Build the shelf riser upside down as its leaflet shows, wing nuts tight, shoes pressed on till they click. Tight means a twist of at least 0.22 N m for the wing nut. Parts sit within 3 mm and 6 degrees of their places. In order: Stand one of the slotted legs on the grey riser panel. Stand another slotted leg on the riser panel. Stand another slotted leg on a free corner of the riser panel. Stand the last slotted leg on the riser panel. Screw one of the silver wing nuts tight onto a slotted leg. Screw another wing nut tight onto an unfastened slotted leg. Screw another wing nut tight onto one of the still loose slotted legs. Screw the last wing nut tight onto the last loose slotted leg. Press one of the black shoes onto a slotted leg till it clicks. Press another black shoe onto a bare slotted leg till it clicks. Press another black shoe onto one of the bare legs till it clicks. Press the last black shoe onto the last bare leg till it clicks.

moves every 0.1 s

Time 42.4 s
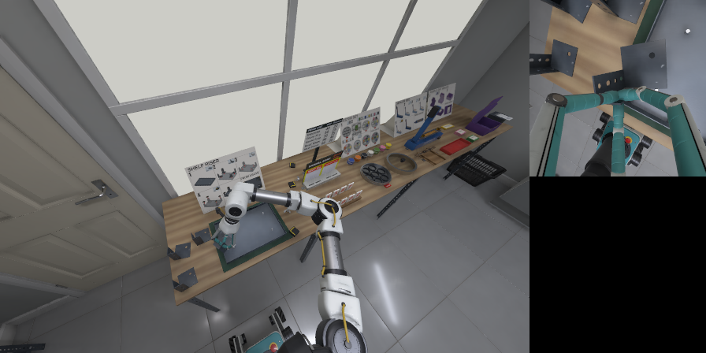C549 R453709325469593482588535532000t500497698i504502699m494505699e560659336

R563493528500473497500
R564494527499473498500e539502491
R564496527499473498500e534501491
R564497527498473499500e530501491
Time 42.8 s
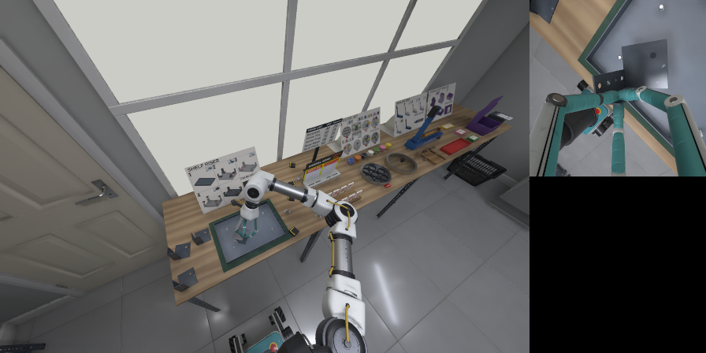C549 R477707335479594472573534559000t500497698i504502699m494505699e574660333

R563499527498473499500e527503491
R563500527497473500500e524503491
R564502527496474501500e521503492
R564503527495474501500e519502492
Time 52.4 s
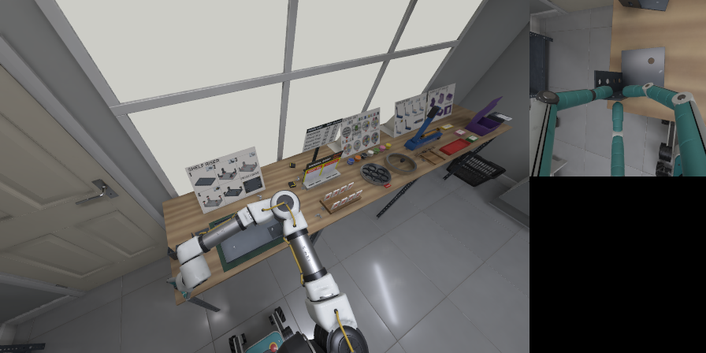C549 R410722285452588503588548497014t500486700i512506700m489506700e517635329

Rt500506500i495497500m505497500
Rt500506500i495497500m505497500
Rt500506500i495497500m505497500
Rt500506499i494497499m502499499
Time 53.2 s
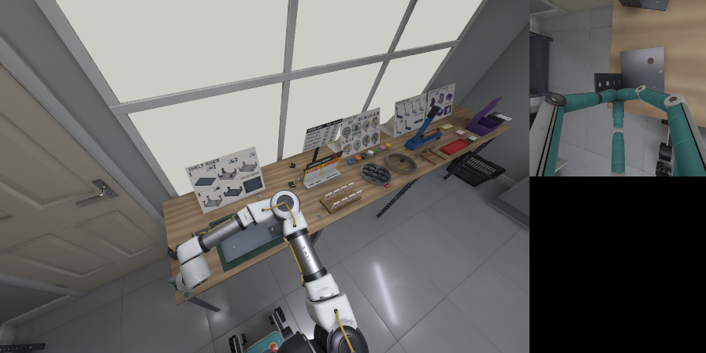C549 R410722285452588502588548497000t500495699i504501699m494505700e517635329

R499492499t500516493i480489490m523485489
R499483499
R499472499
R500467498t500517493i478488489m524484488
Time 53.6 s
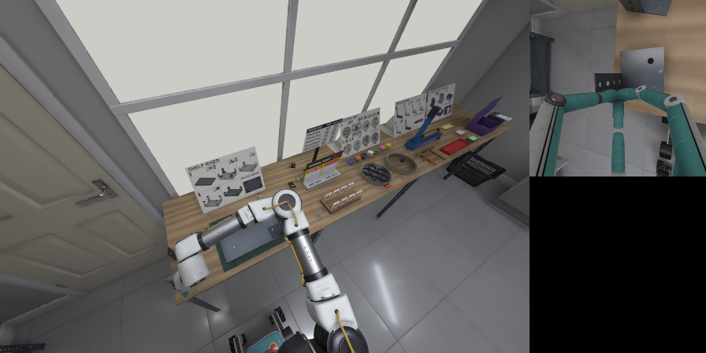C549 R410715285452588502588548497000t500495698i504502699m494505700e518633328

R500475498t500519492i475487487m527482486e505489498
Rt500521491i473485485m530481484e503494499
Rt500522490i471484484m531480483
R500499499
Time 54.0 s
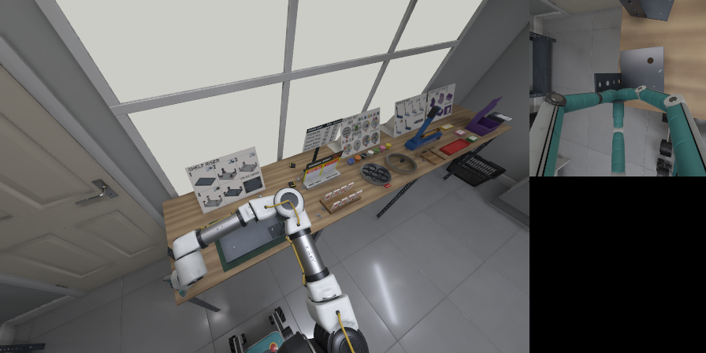C549 R410711285452588502588548497000t500495698i504501699m494504700e519630328

hold
hold
hold
hold
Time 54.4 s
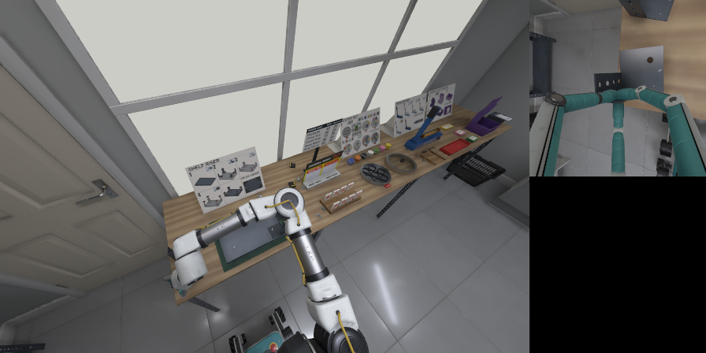C549 R410711285452588502588548497000t500495698i504501699m494504700e519630328

R500500498
hold
hold
hold
R520495511501501499500
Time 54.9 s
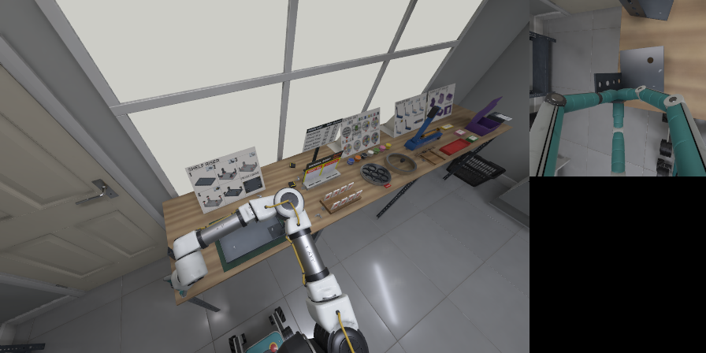C549 R410711284452588502588548497000t500495698i504501699m494504700e519630328

R539493523501502499500
R554491533501503499500e561499513
R557492534501503498500e564499510
R556494534501503498500e564501506
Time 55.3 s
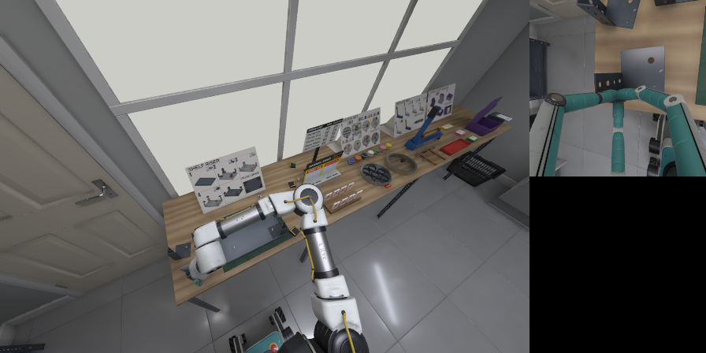C549 R427709295453588505588547494000t500495698i504501699m494504700e538629332

R554496532502503497500
R554499532502503497500
R553501532502503498500
R550506530501503498500
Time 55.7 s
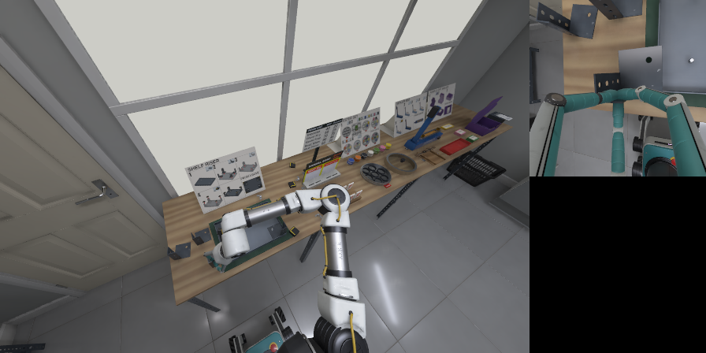C549 R444709306456589508589545492000t500495698i504501699m494504700e561631332

R543510525501503498500e549512494
R527508515
R511504506
hold
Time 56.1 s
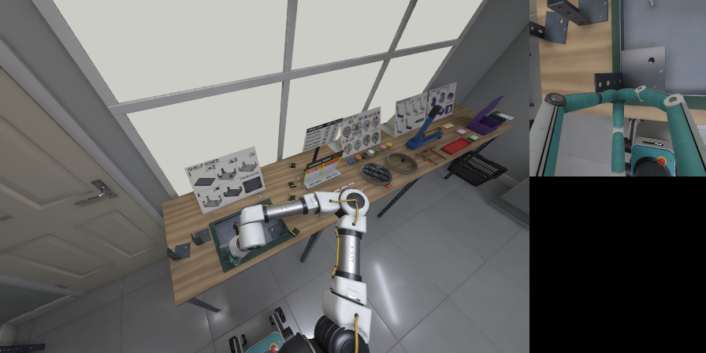C549 R458711314457590510589544490000t500495698i504501699m494504700e573634329

hold
hold
R499501498502502498500
R498504498503503497500
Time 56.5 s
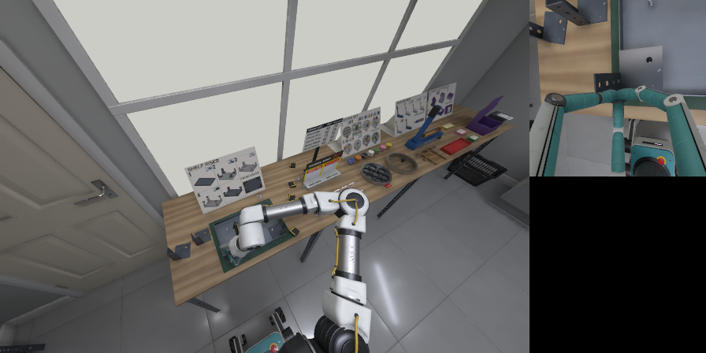C549 R458712314458590510590543489000t500495698i504501699m494504700e572634330

R498507497
R499507497
R499505496
R499503495
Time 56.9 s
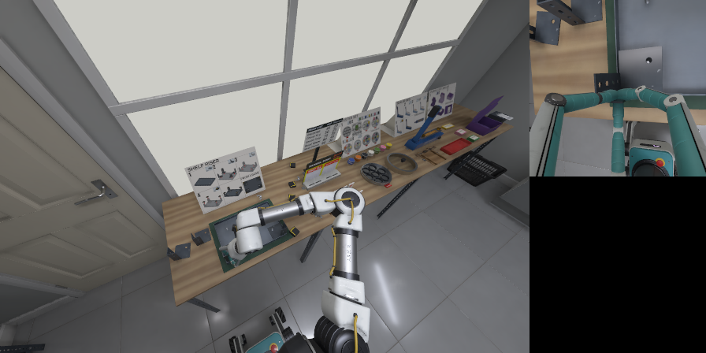C549 R458715314460591513590541489000t500495698i504501699m494504700e569633331

hold
R500501497
R500503499499500500500
R500505501498500500500
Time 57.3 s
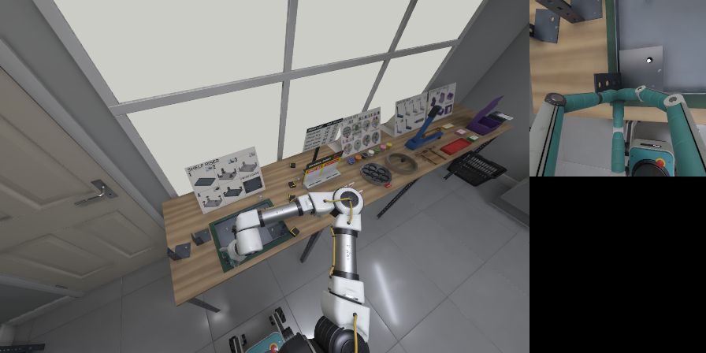C549 R458716313460591513591541489000t500495698i504501699m494504700e569634331

R501507503496500501500
R501507504495500502500
R501505503496500502500
hold
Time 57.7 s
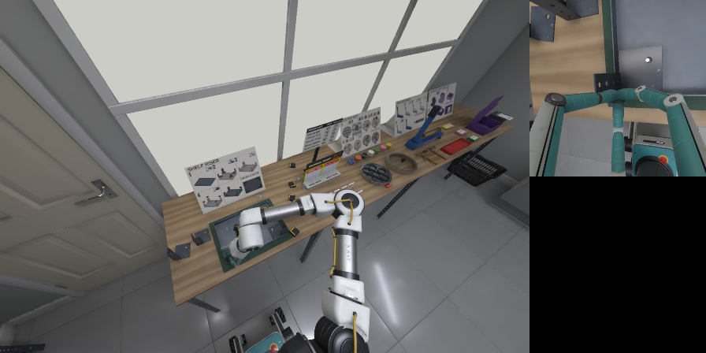C549 R458719314459591508590541486000t500495698i504501699m494504700e572638331

hold
hold
hold
R500499498500500500500t500517493i478488489m524485488
Rt500506498i492496497m508495497
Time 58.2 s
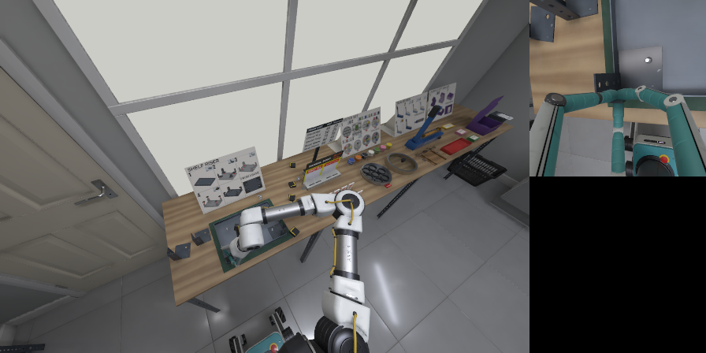C549 R458719315459591507590542486000t500495698i504501699m494505700e572638331

Rt500499500i501500500m499500500
Rt500499500i501501500m499500500
Rt500498500i501501500m499500500
Rt500498500i501501500m499501500
Rt500495500i505503500m496502500
Rt500490500i509506500m493504499
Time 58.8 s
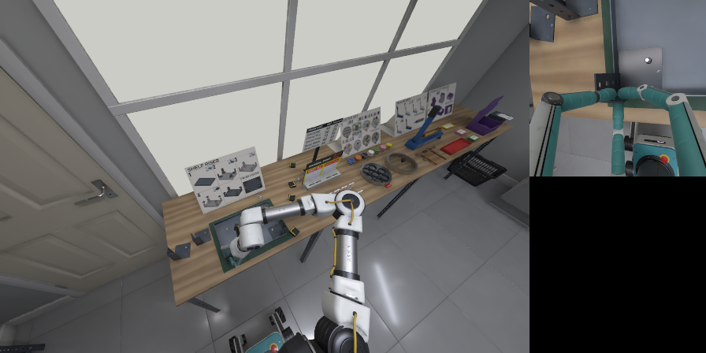C549 R458719315459591507590542486007t500490699i508503699m490506700e572638331

Rt500492500i507505500m495502499
Rt500497500
R499497499
R499486499
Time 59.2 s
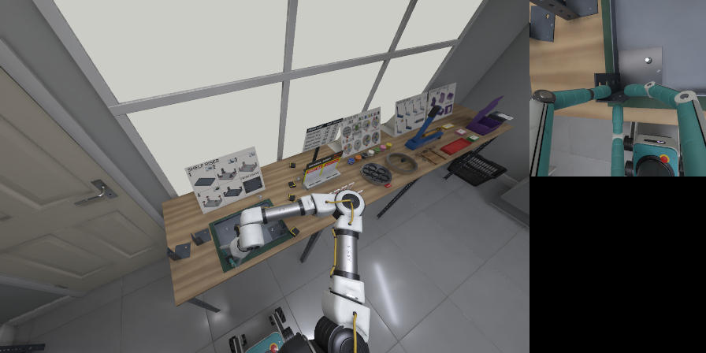C549 R458719315459591507590542486021t500483699i515508699m485509699e572638331

R499474499
R500465498
R500465498e508486495
R500475499
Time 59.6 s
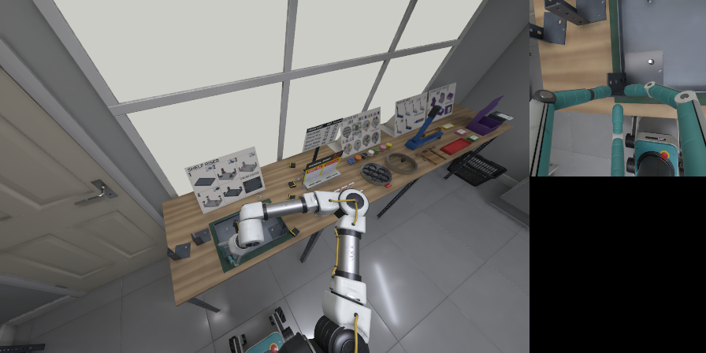C549 R458709315459591507590542486021t500484699i515508699m485509699e573634330

hold
hold
hold
R499499498
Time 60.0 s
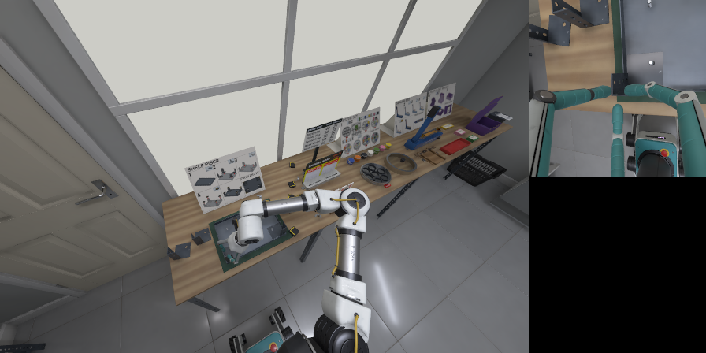C549 R458707315459591507590542486021t500484699i515508699m485509699e573633330

B501501500
B508504500
B521509500
B535515500
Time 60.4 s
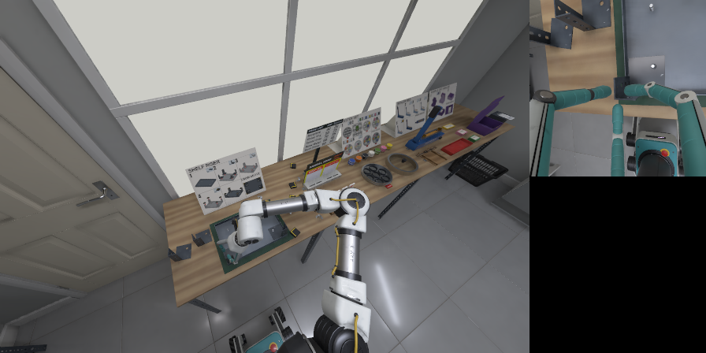C549 R456707316458591507590542486021t500484699i515508699m485509699e571633331

B545520500
B550522500
B550522500
B544519500
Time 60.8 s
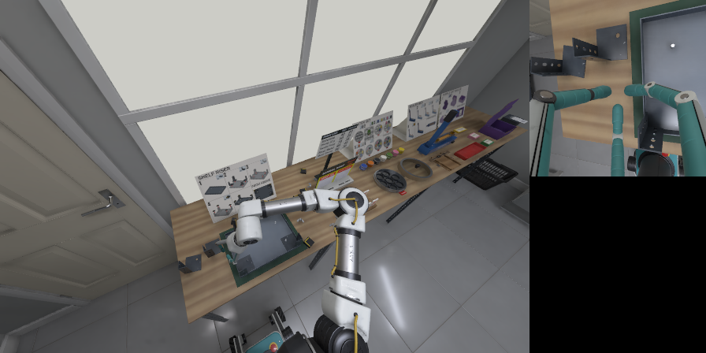C549 R456707315459591507590542486021t500484699i515508699m485509699e569633332

B534514500
B521508500
hold
hold
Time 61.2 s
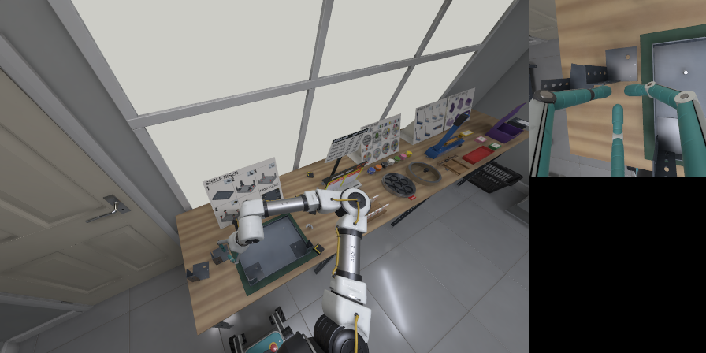C549 R459707315459591507590542486021t500484699i515508699m485509699e576633330

hold
hold
hold
hold
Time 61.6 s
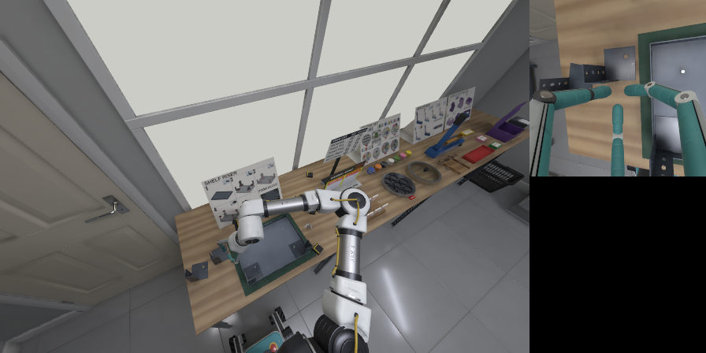C549 R458707315459591507590542486021t500484699i515508699m485509699e573633330

hold
hold
hold
R485501496501499502500
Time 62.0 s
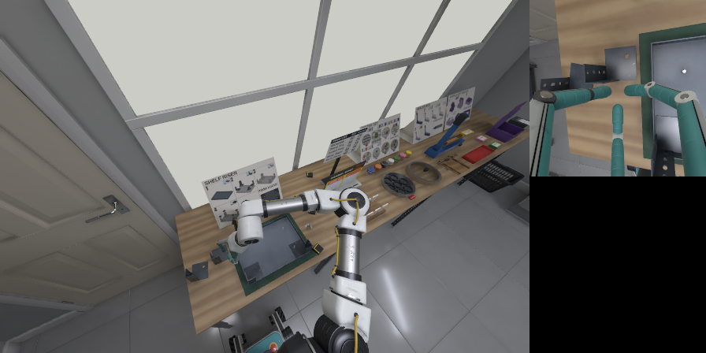C549 R457707315459591507590542486021t500484699i515508699m485509699e573633330

R471504493501499503500
R462510491501498504500
R464513492501498504500
R476509493501499504500
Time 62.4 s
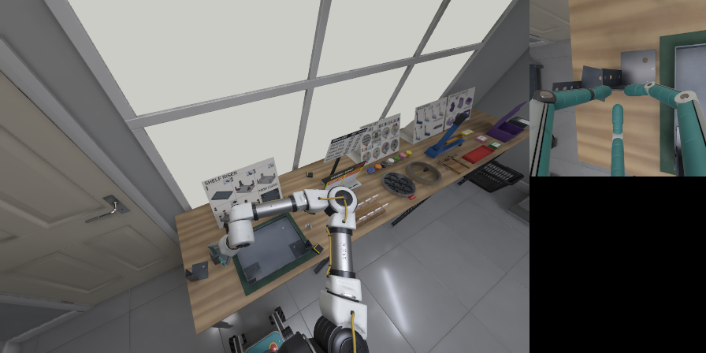C549 R446710313455589507588545488021t500484699i515508699m485509699e563634333

R489504496
hold
hold
hold
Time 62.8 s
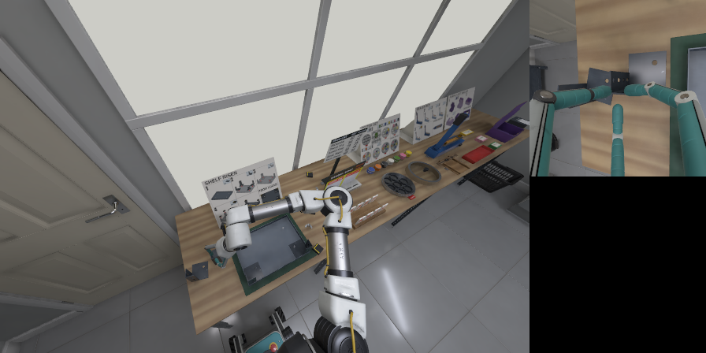C549 R443711312453588507587547488021t500484699i515508699m485509699e561635333

hold
hold
R499506499500499500500
R499514499e501507502
R500519500e500509502
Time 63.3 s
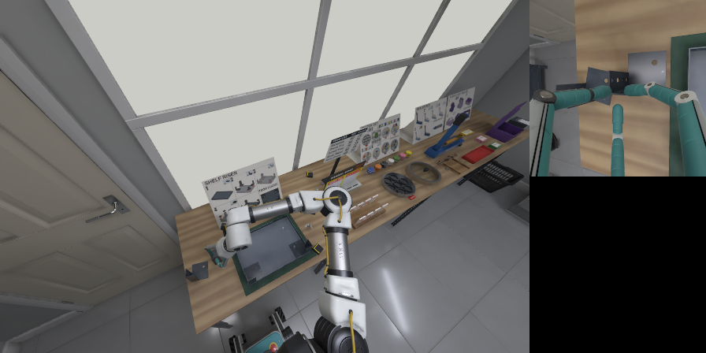C549 R443712313453588507587548489021t500484699i515508699m485509699e561636334

R500518499e500509502
R500517498e500509502
R499516498
R499511499
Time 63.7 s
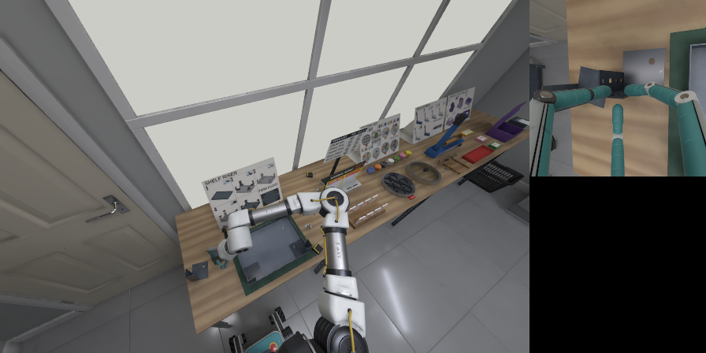C549 R443719313453588507587548489021t500484699i515508699m485509699e560639335

R500505499t500499500
hold
Rt500502500i498499500m502499500
Rt500504500i496498500m504498500
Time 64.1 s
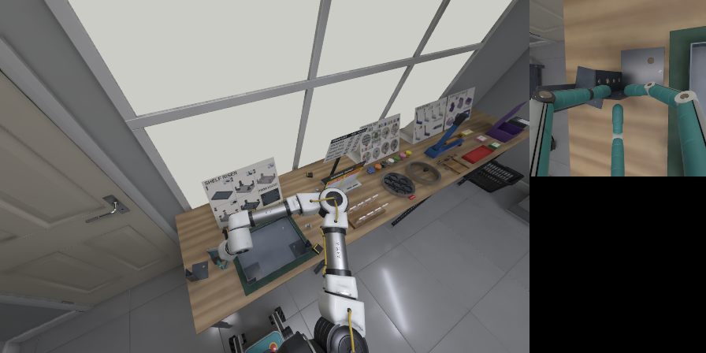C549 R443722313453588507587548489021t500483699i515508699m486508699e560639335

Ri496498500
Rt500504500i496498500m504498500
Rt500504500i495498500m504498500
R499499498t500504500i495498500m504498500
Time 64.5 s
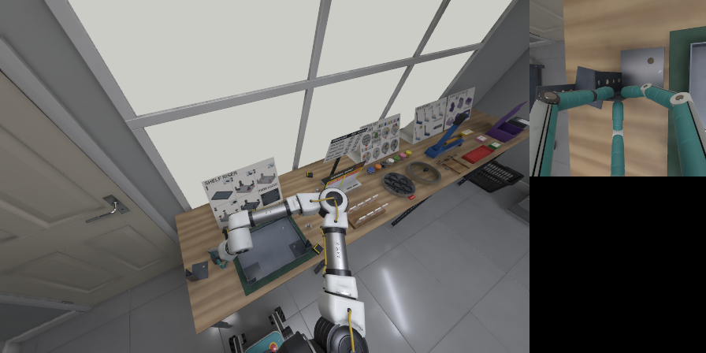C549 R443722313453588507587548489010t500488699i510505700m491506699e560639334

Rt500505500i495497500m504498500
Rt500505500i495497499m504497500
Rt500505500i494497499m499500500
Rt500506500
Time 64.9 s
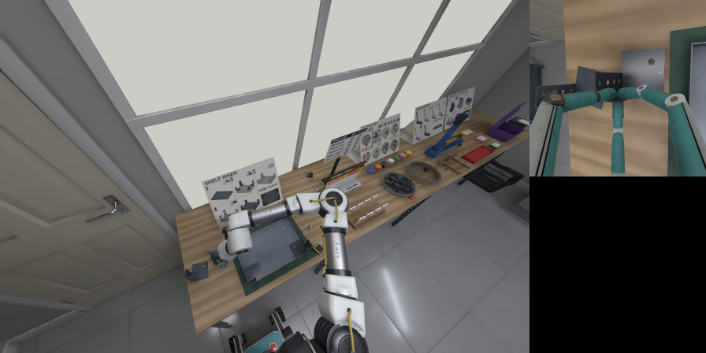C549 R443722313453588507587548489003t500492700i507503700m493505700e560639335

Rt500505498i494498497m507496497
Rt500513494i483491492m519489492
Rt500517492i478487489m524485489
Ri478488489
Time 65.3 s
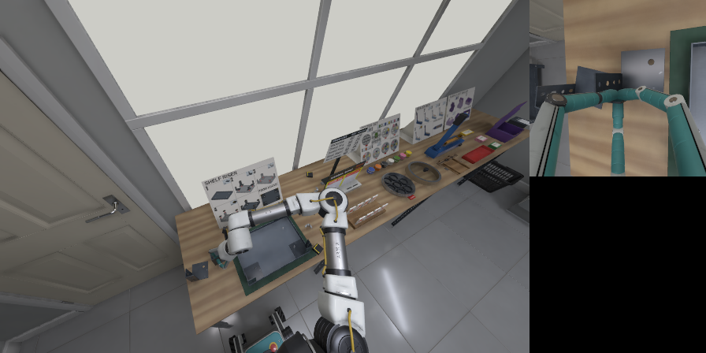C549 R443722313453588507587547489000t500495699i504502699m493505699e560639335

R500497499m523486489
R500491499
R500482499
R499472499
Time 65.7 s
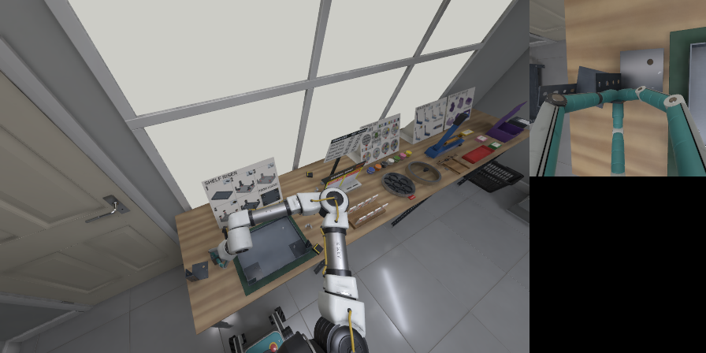C549 R443719313453588507587547489000t500495699i504502699m493504699e560638334

R499467498t500517492i478487488m524485488
R499475498t500519491i475486486m527484486
Rt500521490i472484484m530482484
R500496499t500522490i471483483m531481483
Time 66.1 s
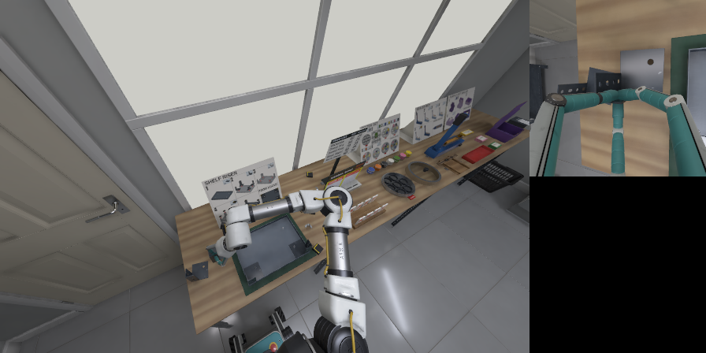C549 R443711313453588507587547489000t500496698i504502699m493504699e561635333

hold
hold
hold
hold
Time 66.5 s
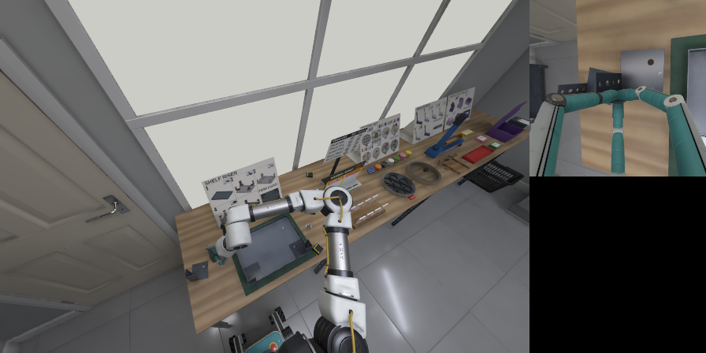C549 R443711313453588506587547489000t500496698i504502699m494504699e561635333

R504491502498504499500
R510484506495510497500e510494497
R518483513491518495500e515491495
R523489517488525494500e517494496
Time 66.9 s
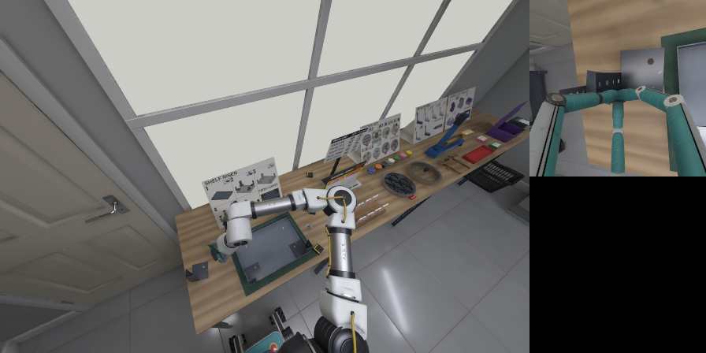C549 R446707314455589506587545481000t500496698i504502699m494504699e564633332

R526493520486529493500e517496495
R528495521486531492500
R529495522487532491500
R529494522488532491500
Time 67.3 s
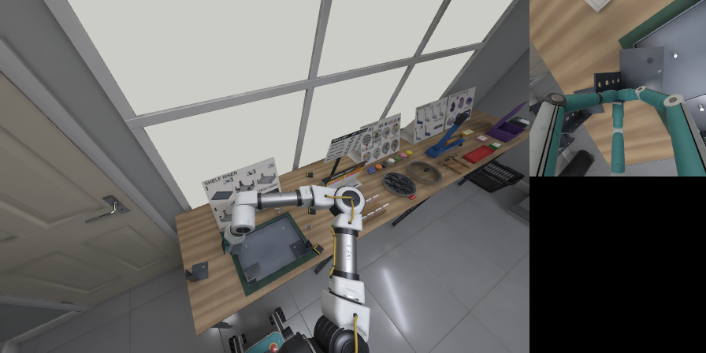C549 R458706323467594504574529439000t500496698i504502699m494504699e569631330

R529494521489532491500
R529495521490532491500
R528495522491533490500e506493496
R529495522492533490500e506491495
